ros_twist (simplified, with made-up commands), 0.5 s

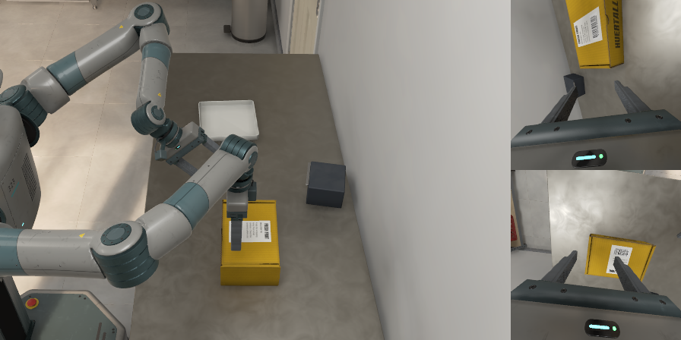R 667 -92 199, 0 0 -100, -1 100 0, 90. L 615 151 167, 70 0 -72, -72 0 -70, 90. Base. Camera 657 -1040 1316, 4 72 -69, 100 -1 4

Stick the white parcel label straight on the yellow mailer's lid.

right_twist: {linear: {x: 0.000, y: 0.001, z: 0.000}, angular: {x: 0.00, y: 0.00, z: 0.00}}
right_gripper: {position: 0.090}
left_twist: {linear: {x: 0.000, y: 0.001, z: 0.000}, angular: {x: 0.00, y: 0.00, z: 0.00}}
left_gripper: {position: 0.090}
cmd_vel: {linear: {x: 0.000, y: 0.000}, angular: {z: 0.000}}
